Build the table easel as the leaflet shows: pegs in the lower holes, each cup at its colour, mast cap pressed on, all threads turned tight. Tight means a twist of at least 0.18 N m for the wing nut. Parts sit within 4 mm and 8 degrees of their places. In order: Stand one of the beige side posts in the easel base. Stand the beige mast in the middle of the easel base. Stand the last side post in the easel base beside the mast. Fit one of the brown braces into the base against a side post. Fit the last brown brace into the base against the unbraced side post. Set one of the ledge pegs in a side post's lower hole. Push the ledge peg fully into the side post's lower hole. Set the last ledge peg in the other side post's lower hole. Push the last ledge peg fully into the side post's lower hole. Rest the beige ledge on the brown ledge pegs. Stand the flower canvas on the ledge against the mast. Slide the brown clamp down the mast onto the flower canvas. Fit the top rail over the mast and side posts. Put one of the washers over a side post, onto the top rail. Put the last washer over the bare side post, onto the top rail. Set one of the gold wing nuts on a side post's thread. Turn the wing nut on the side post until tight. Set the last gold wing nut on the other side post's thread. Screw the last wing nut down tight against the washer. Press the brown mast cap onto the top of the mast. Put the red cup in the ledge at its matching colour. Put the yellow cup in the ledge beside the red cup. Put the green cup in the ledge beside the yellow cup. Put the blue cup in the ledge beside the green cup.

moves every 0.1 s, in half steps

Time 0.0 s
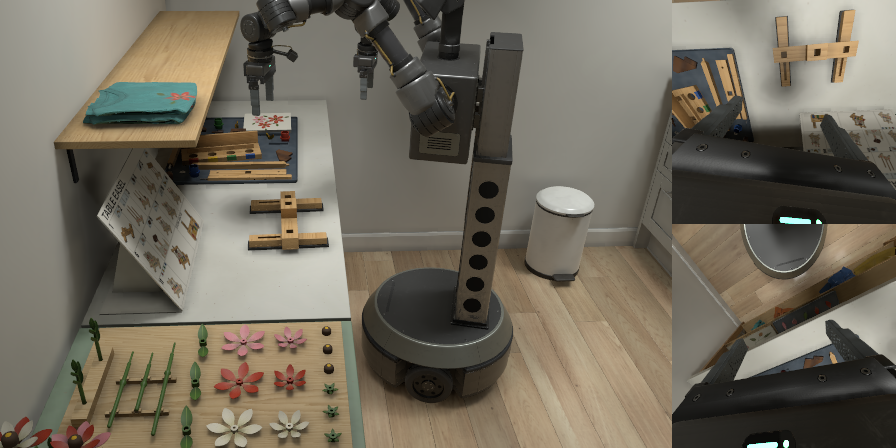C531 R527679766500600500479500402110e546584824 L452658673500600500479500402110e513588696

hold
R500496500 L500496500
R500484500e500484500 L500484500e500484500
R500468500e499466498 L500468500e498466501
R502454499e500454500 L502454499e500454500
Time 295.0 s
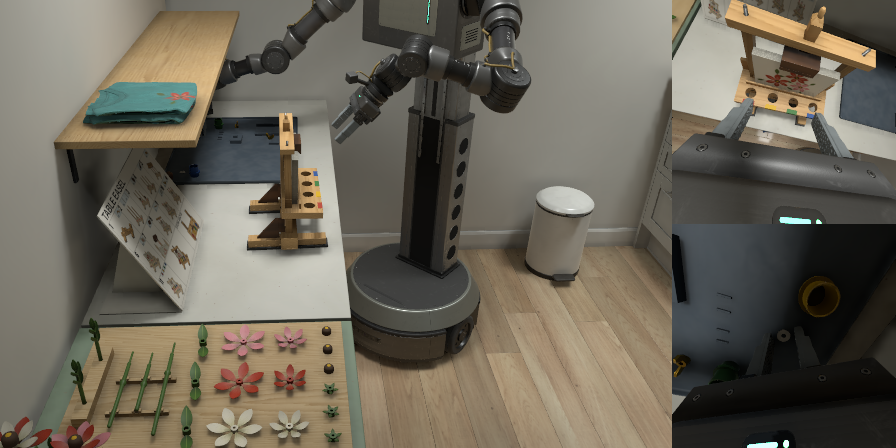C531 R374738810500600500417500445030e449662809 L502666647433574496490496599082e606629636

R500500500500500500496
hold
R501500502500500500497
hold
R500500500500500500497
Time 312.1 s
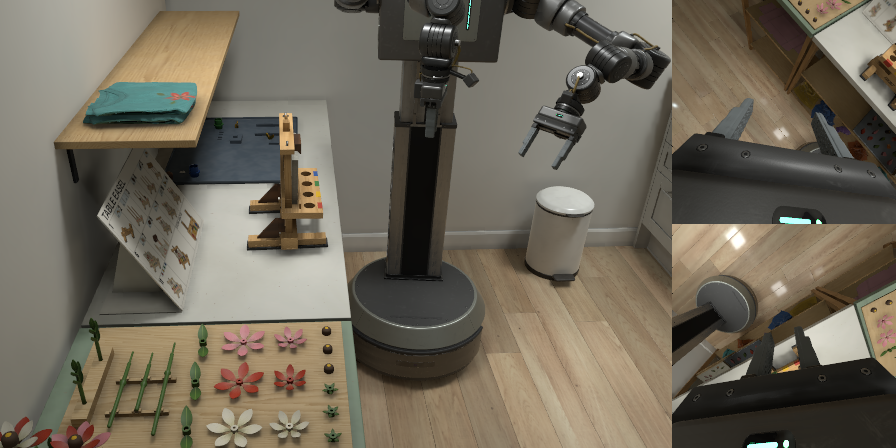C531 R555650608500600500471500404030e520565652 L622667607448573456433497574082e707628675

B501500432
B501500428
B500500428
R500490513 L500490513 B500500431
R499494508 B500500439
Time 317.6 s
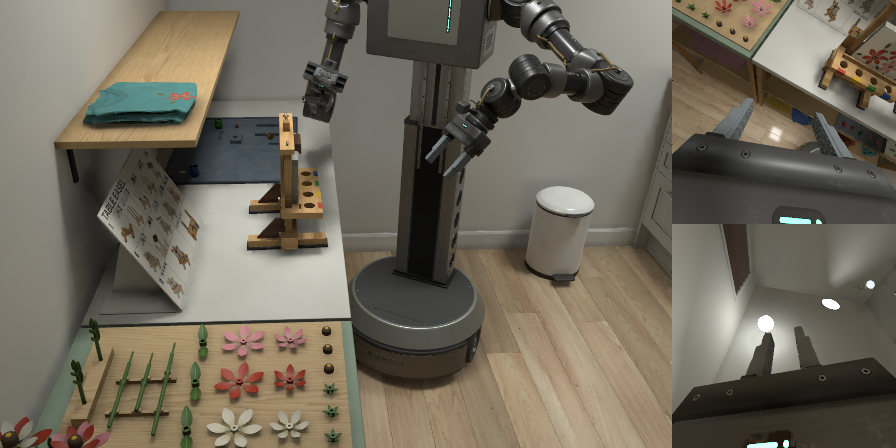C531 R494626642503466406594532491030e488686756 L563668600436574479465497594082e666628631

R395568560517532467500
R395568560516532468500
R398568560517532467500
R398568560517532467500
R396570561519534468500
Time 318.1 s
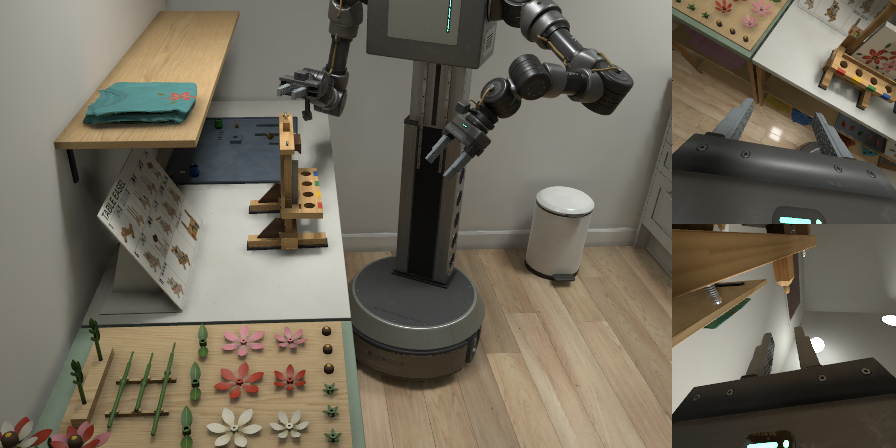C531 R469642657471484406595509469030e497689776 L563668600436574479465497594082e666628631

R397568563519532468500
R400568563517532467500
R400570563517532467500
R398572565517532467500
R400570563519532468500
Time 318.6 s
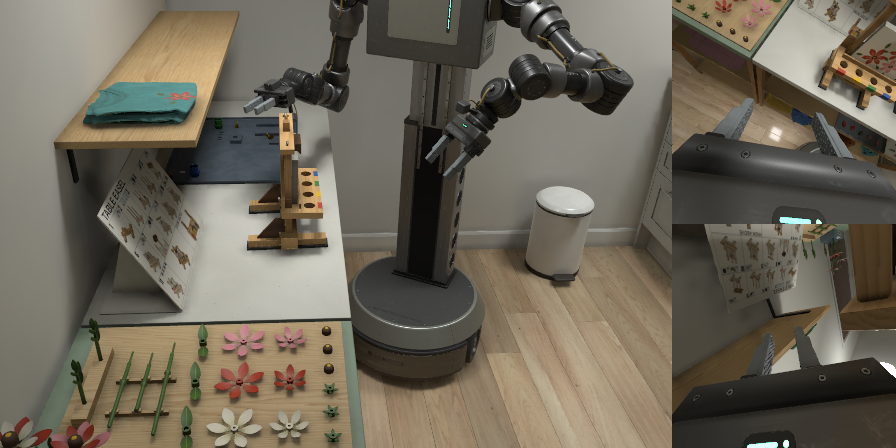C531 R440663676442514419580487441030e498688785 L563668600436574479465497594082e666628631

R400570566519534468500
R402570567519532468500
R405570567517532467500
R404572568519532465500
R405572570519532465500e445482507
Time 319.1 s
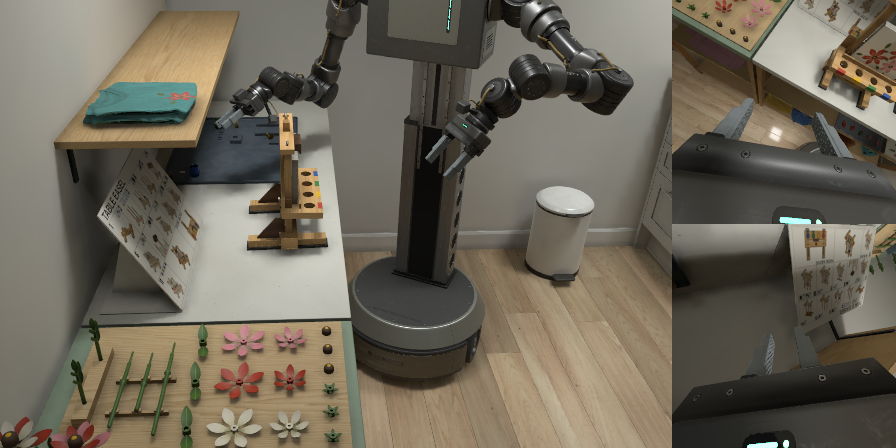C531 R415681693431545443554479418030e488685789 L563668600436574479465497594082e666628631

R405568570519532468500
R406568569519532468500
R408568570517532467500
R412568569517532467500
R412570569519532465500
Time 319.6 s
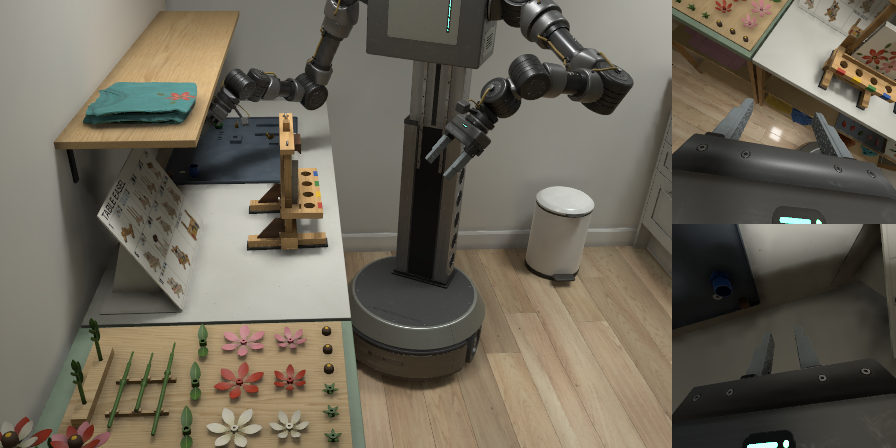C531 R390700712436572472521482404030e479683781 L563668600436574479465497594082e666628631

R414568568519532465500
R421564565516530465500
R430560560513532465500
R447554553511532462500
R467546543507532460500
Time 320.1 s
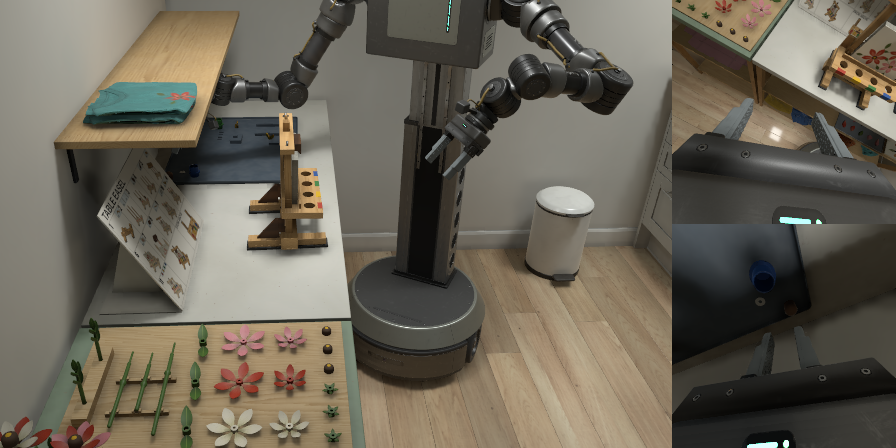C531 R373716728460592497488492401030e464677766 L563668600436574479465497594082e666628631

R486540531501534459500
R501534524499536458500
R512530519497534457500
R514524512497530462500
R512516506497522472500
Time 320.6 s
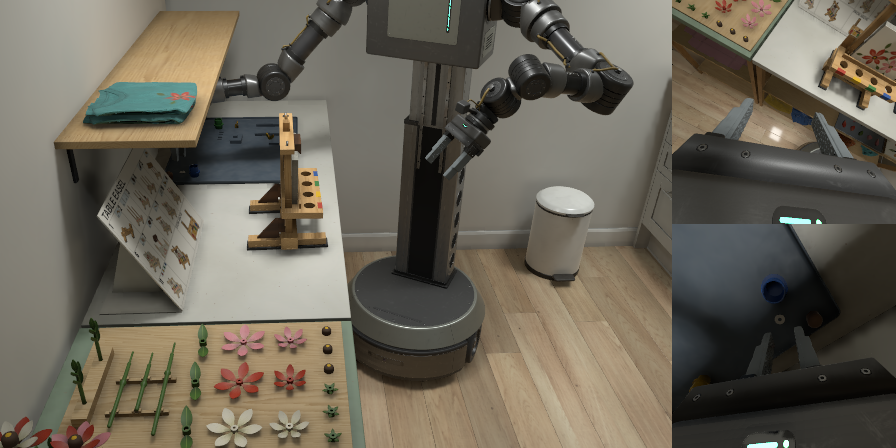C531 R374725733496600501459499409030e451667755 L563668600436574479465497594082e666628631

R506508505498514484500
R504502502
hold
hold
hold
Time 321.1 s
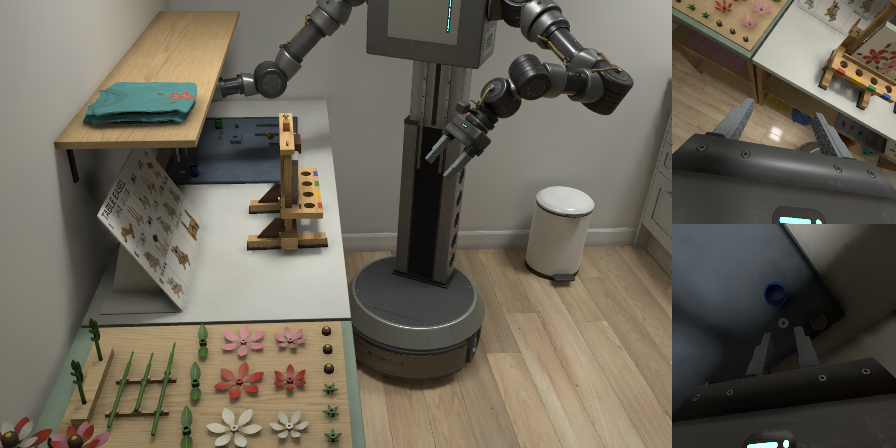C531 R375725733500600500455500411030e449664754 L563668600436574479465497594082e666628631

R498506501
R498512501
R500522503
R501530502
R501538502498498501500
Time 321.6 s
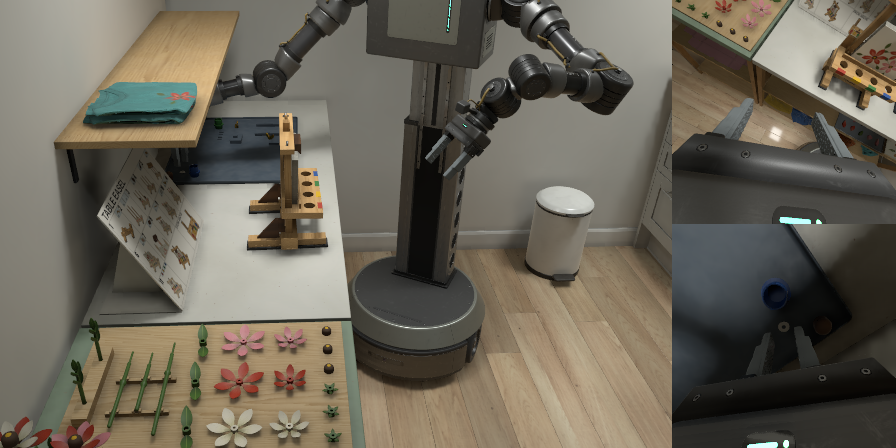C531 R375731733500600500455500411030e448664754 L563668600436574479465497594082e666628631

R498540501
R498532501
R500520500
R500508500
hold
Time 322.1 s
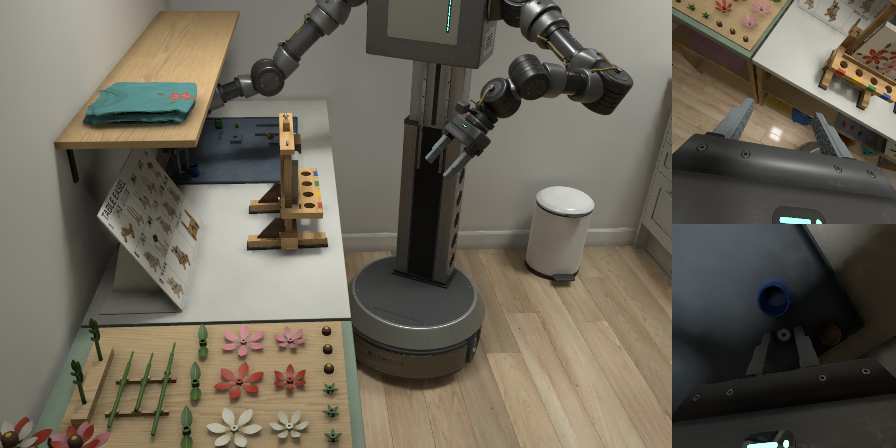C531 R374737734500600500456500410030e447663754 L563668600436574479465497594082e666628631

R500500500
hold
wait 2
R500500500
R500502500
R500504500
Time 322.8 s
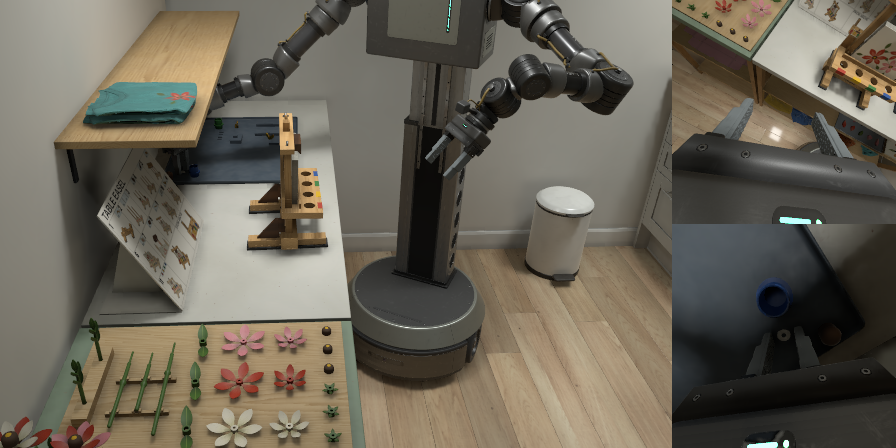C531 R374737734500600500456500410030e447663754 L563668600436574479465497594082e666628631

R500506500
R500506500
R500500500
hold
hold
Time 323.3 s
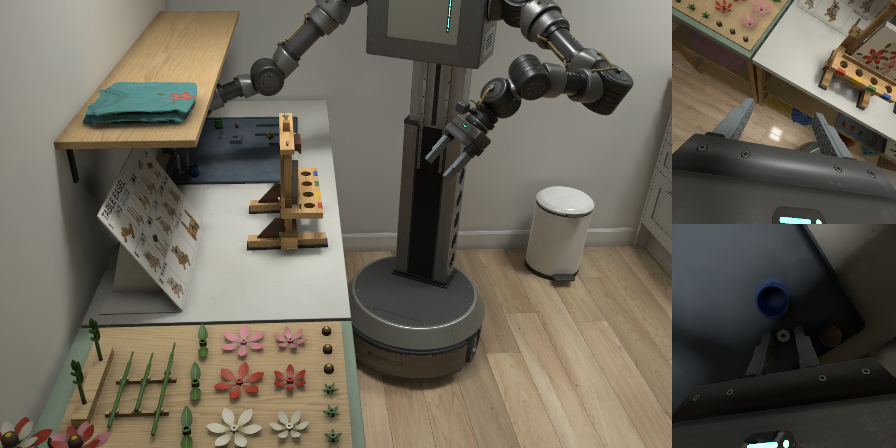C531 R374738733500600500456500410030e446662754 L563668600436574479465497594082e666628631

hold
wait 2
R500500500500500500497
hold
hold
R500500500500500500497
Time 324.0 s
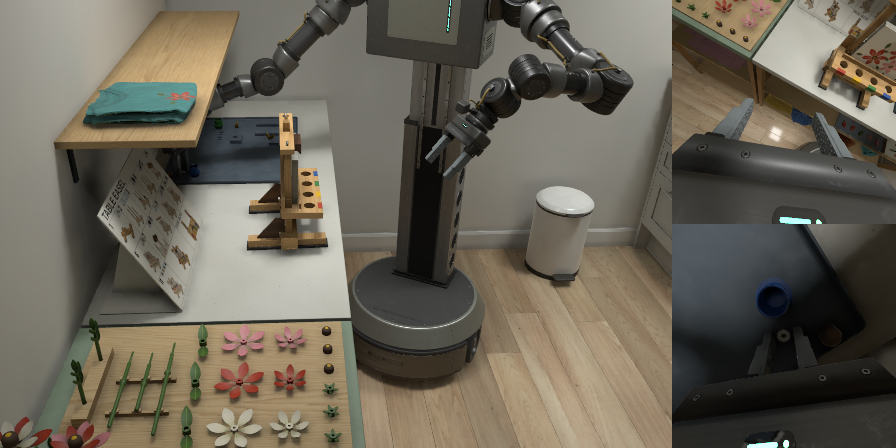C531 R374738733500600500456500410023e446662754 L563668600436574479465497594082e666628631

hold
R501500502500500500497
hold
R500500500500500500497
hold
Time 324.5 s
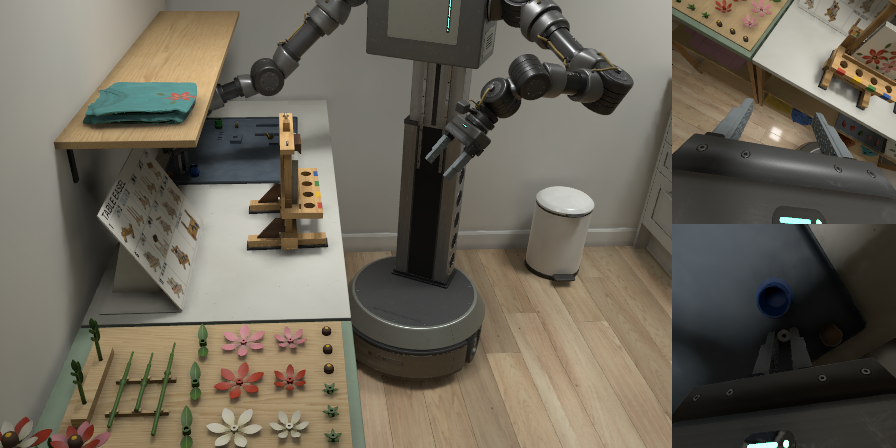C531 R375738734500600500456500410018e447663754 L563668600436574479465497594082e666628631

R500500500500500500497
hold
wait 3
R500492500
R500482500
R500468497
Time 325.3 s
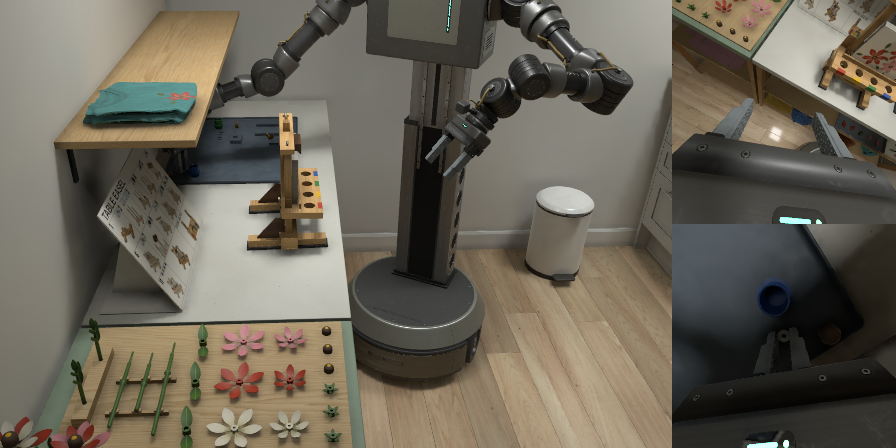C531 R374736734500600500456500410016e447663755 L563668600436574479465497594082e666628631

R504456492500498503500
R511450479499490508500
R519450465501482514500
R528458444500472523500
R533468425500464530500
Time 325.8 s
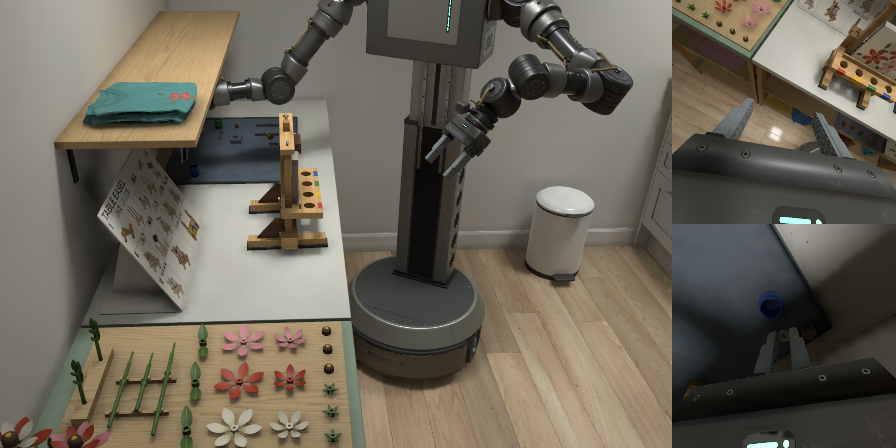C531 R378724726489599499467495406016e457671753 L563668600436574479465497594082e666628631

R539476413500460533500
R541476406499456536500
R541476406498454537500
R543476407498454537500
R547474409501454534500
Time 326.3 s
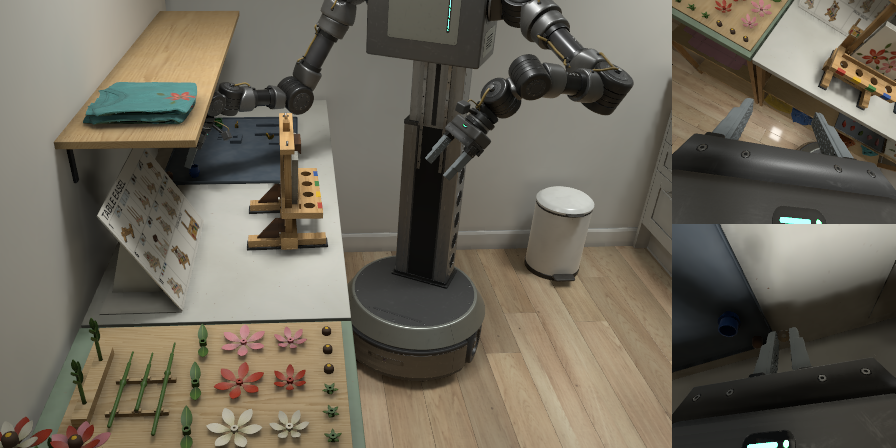C531 R388717702460591489508491401016e468679758 L563668600436574479465497594082e666628631

R551470416503454530500
R561462428508452524500
R566452442513452518500
R568434451511456517500
R566418455502460519500
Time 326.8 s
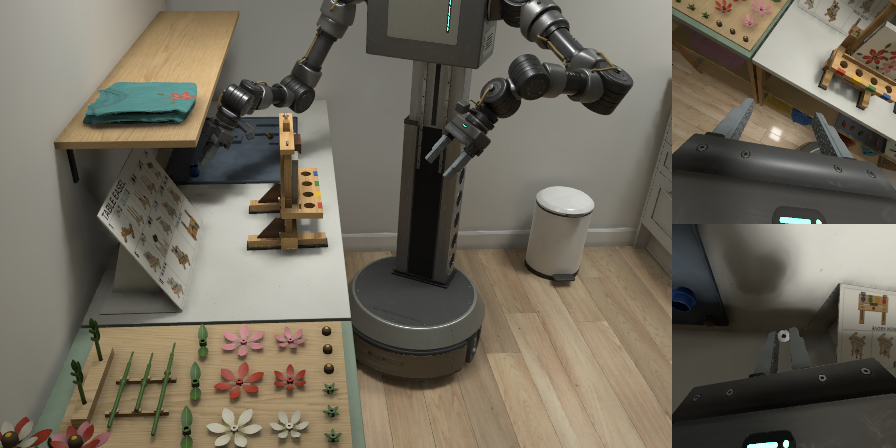C531 R405705684449582476549505413016e469679763 L563668600436574479465497594082e666628631

R567410452493460520500
R569404445485458524500
R570404440481458525500
R571406438479458526500e517506489
R574406436479456529500e515504484
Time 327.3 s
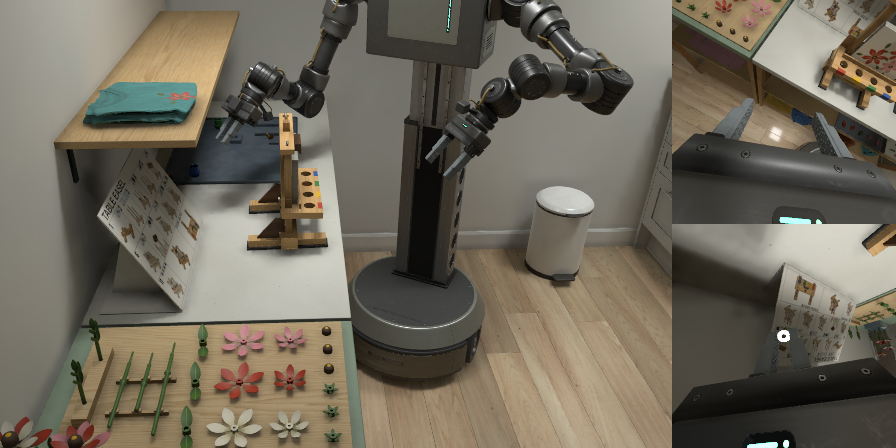C531 R423681670447566447576509436016e476683760 L563668600436574479465497594082e666628631

R573406437479456529500e525506466
R576406438481456527500e533506447
R577404436481456527500e512494446
R580404437479454529500e485486456
R577406439481456527500e468480461
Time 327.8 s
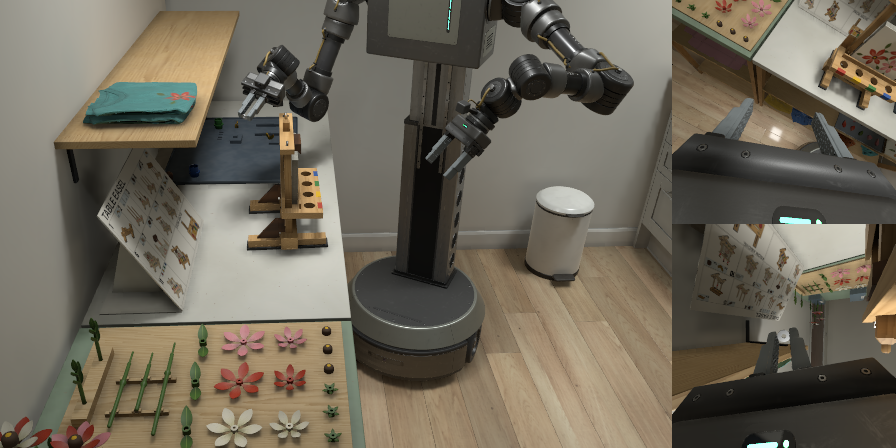C531 R444655653460541418592523467016e479682749 L563668600436574479465497594082e666628631

R576408442481456527500e463476461
R579406442479456526500e462472456
R582408443479456526500e464468452
R582406443481454527500e466462445
R580406444481454527500
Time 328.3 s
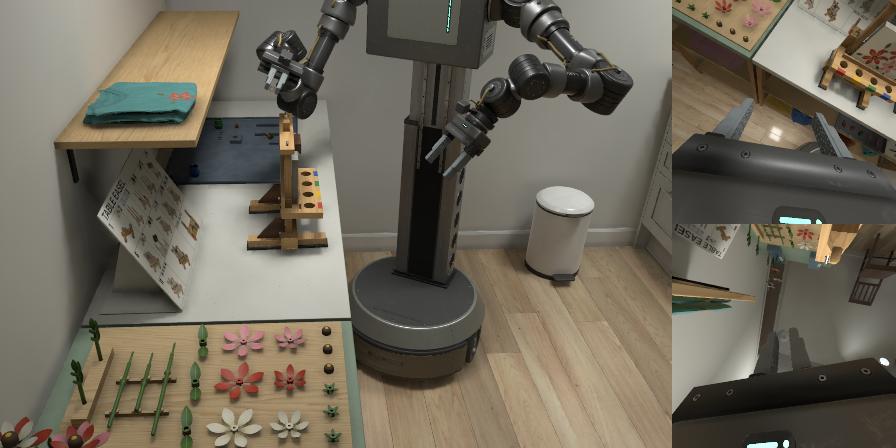C531 R465631638489518402590543498016e471674736 L563668600436574479465497594082e666628631

R582406445481456527500
R582408445481456527500
R583408447481456527500
R580410450481456527500
R575418450482456529500e490434427
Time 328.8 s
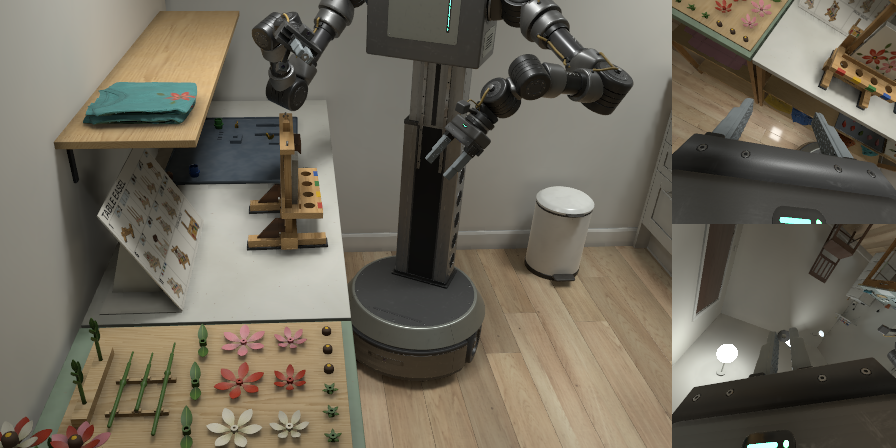C531 R486607624526503404572567521016e465660717 L563668600436574479465497594082e666628631

R566434455481458532500
R554454459482462536500
R536478465483466541500
R521500469485470544500
R509520473485474546500e466450488
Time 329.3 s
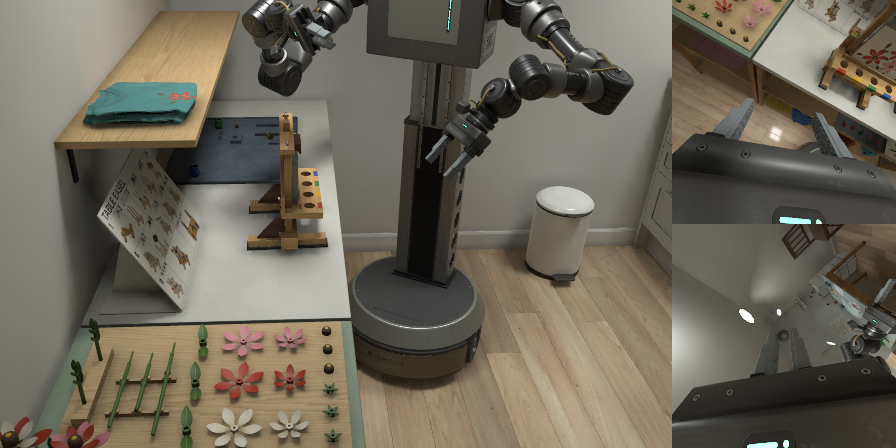C531 R499597613556504417535589528016e461644705 L563668600436574479465497594082e666628631

R503532475485476549500e458448497
R497540477484478552500e460448497
R496542478483478551500
R497542477484476552500
R497542477486478551500
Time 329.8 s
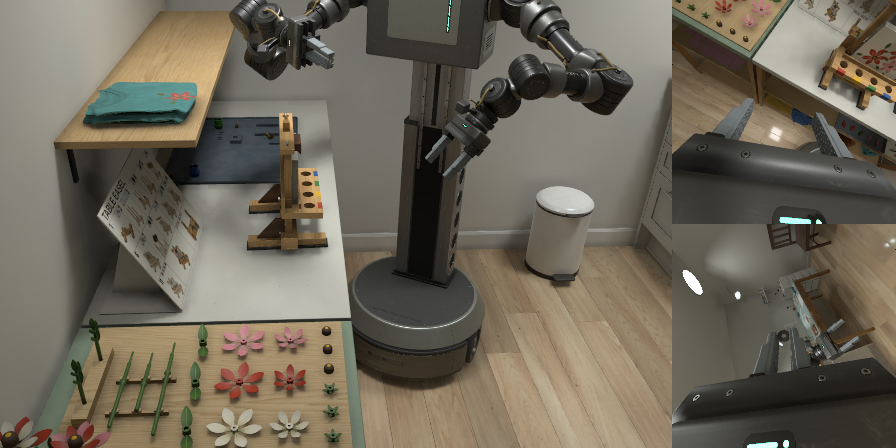C531 R500607607567522429486598517016e453630703 L563668600436574479465497594082e666628631

R496540478486478551500e480432487
R496542478486478551500e485432486
R493540478484478552500e489430486
R495542476484476552500e496430485
R492540476484476552500
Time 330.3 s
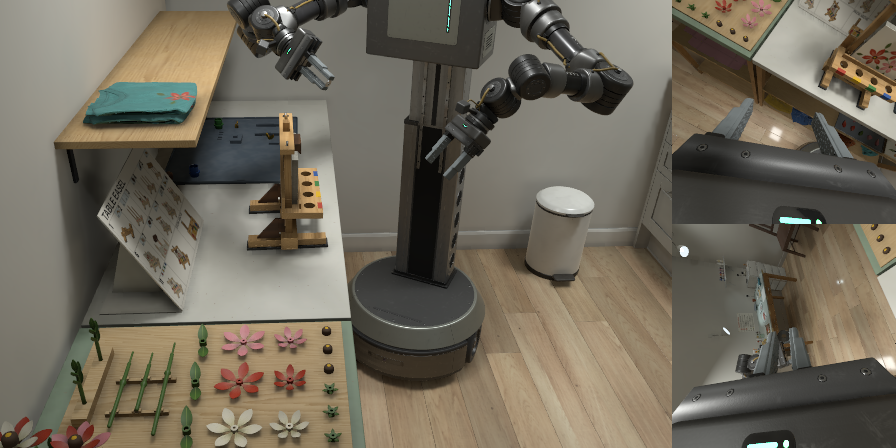C531 R498618601565544438442581496016e450612699 L563668600436574479465497594082e666628631

R492542476484478552500
R493542478486478551500
R491540482488476550500
R487538492491472547500
R482540506495468546500
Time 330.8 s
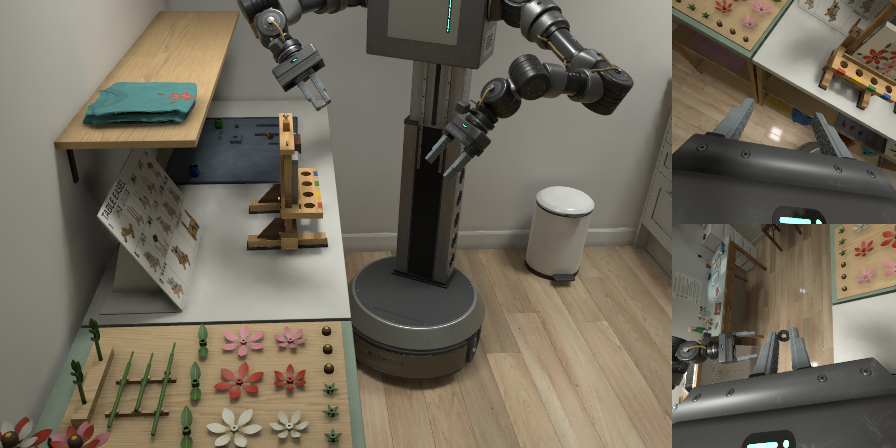C531 R496629596554564446416546472016e455599692 L563668600436574479465497594082e666628631

R477538520501466544500
R471536532506464541500e522434489
R467534540510462540500e523426490
R463534548513460540500e532426489
R462534552515460539500e538434487
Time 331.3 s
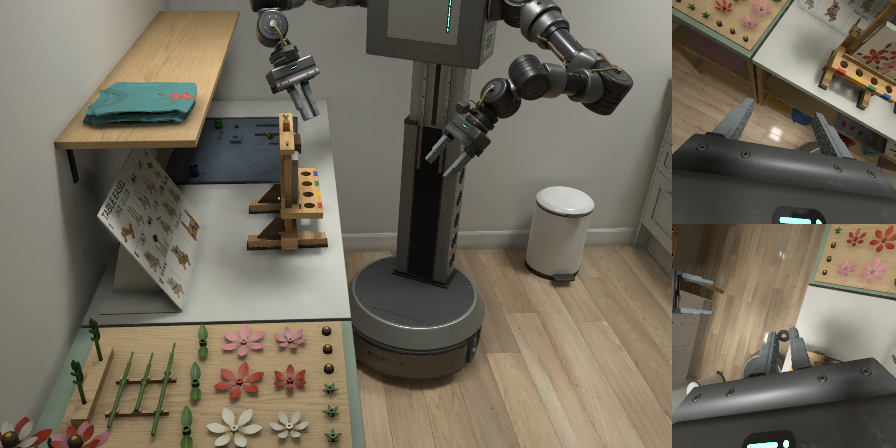C531 R488639604541585467419517444016e461583689 L563668600436574479465497594082e666628631

R460532550516460538500e539440488
R458534550516460538500e537452489
R458536550516458541500e536470488
R458534550516458541500
R461532547516462538500
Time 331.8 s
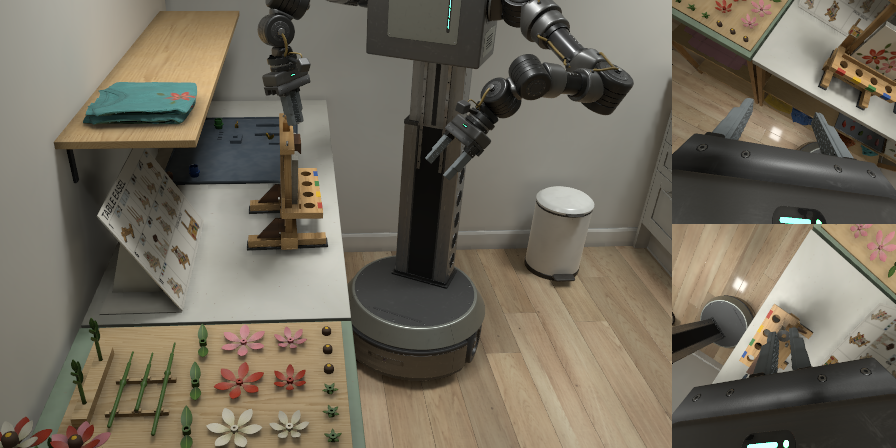C531 R478647617516598491442502418016e470572686 L563668600436574479465497594082e666628631

R466532541514468532500
R475530529510476523500
R483526518505486514500
R493518508502494506500
R500510503
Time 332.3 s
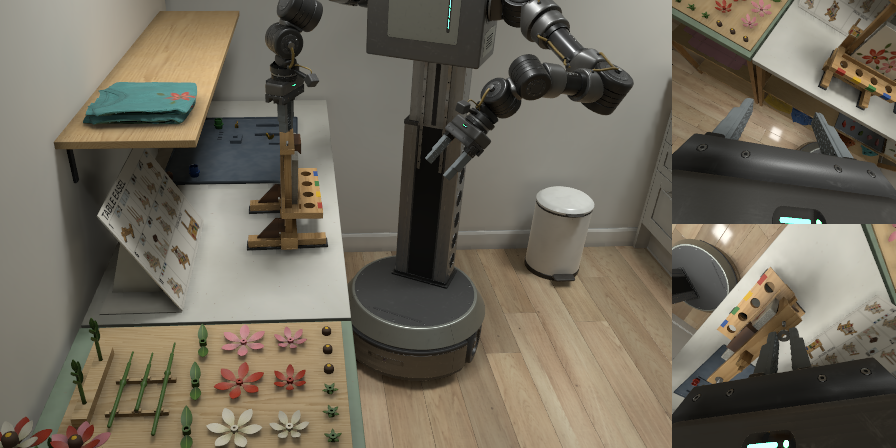C531 R472655624499600500459499409016e472572685 L563668600436574479465497594082e666628631

hold
hold
R500500500
hold
R500502500
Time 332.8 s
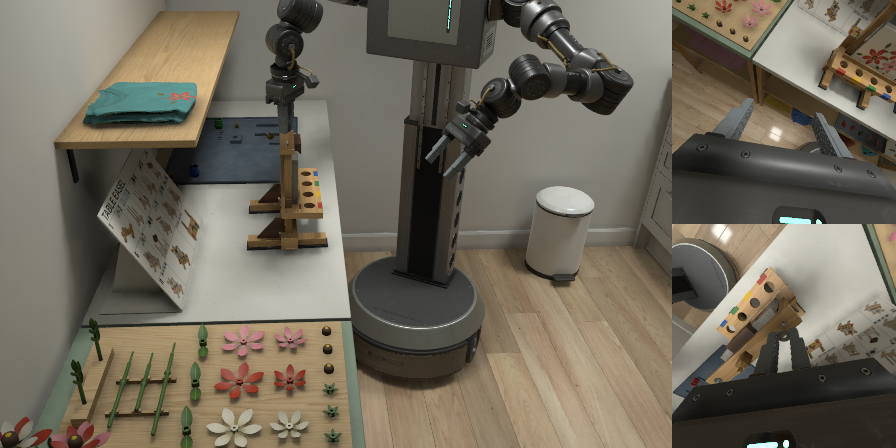C531 R472655624499600500459499409016e472572685 L563668600436574479465497594082e666628631

R500506500
R500508500
R500510500
R500510500
R500512500499500498500
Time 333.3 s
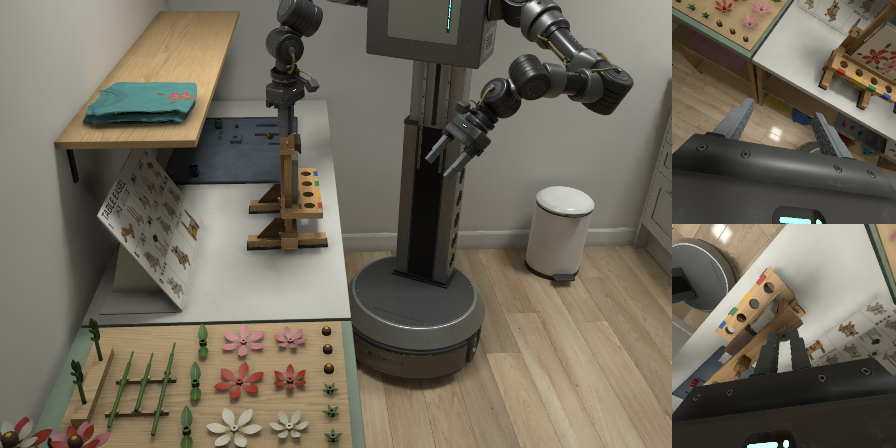C531 R472657623499600500458499409016e472574685 L563668600436574479465497594082e666628631

R500512500
R500512500
R500510500
R500510500
R500512500
